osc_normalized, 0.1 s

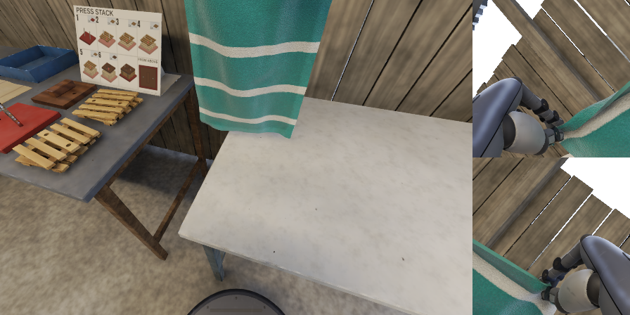R 569 -137 552, 74 0 -67, 66 9 74, 0, tips 11 37 125, 24 47 125, 7 54 128, -10 43 56, -22 42 51. L 568 82 553, 74 0 -67, -67 9 -74, 0, tips 15 -37 125, 22 -51 126, 9 -53 127, -13 -47 121, -28 -49 109. Base. Head 0 49. Camera 128 0 485, 66 0 -75, 0 -100 0

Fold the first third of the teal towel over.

[0.000, 0.000, 0.000, 0.000, 0.000, 0.000, 1.00, 0.000, 0.000, 0.000, 0.000, 0.000, 0.000, 0.000, 0.000, 0.000, 0.000, 0.000, 0.000, 0.000, 0.000, 0.000, 0.000, 0.000, 0.000, 0.000, 0.000, 0.000, 1.00, 0.000, 0.000, 0.000, 0.000, 0.000, 0.000, 0.000, 0.000, 0.000, 0.000, 0.000, 0.000, 0.000, 0.000, 0.000, 0.000, 0.000, 0.000, 0.000, 0.000]
